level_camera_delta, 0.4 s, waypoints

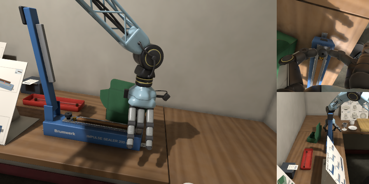R 40 361 584, -1 100 -1, 5 -1 -100, 33, tips 0 -29 157, 30 125 157, 0 27 161, -30 125 157. Camera 437, 4 34 94, 99 -12 0

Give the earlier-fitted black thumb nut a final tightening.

R501500500501444500499t500501500i500500500m500498499
